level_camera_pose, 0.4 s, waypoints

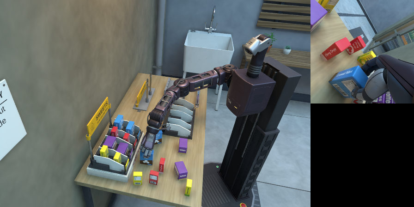R -8 890 797, -24 97 4, -15 0 -99, 28, tips 13 17 105, 20 58 105, 5 58 105, -8 33 55, -17 33 50. Base. Camera 965, 2 58 81, 100 -4 0
R498722449476597504485500401028t500500500i500500500m500500500r500500500l500500500 B500500500

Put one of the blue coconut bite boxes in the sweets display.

R498722449476597504485500401011t501513497i499495499m500493498r500500499l500500498
